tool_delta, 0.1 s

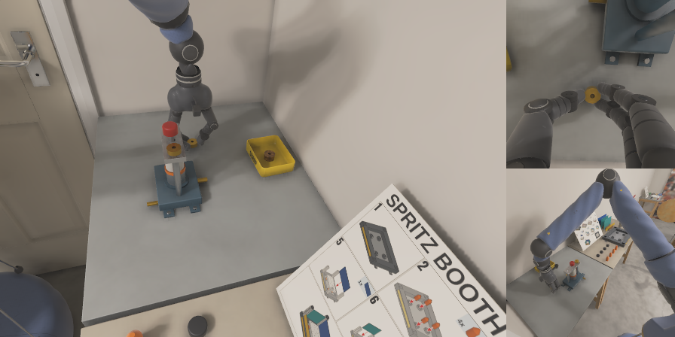R -124 545 690, 1 100 0, -96 0 -29, 16, tips 0 -20 176, 15 20 178, -15 18 178. Base. Camera 578, 6 68 73, 100 -8 0

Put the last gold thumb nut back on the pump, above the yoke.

R502501467500500500485t500513495i500490497m500490496 B500500500
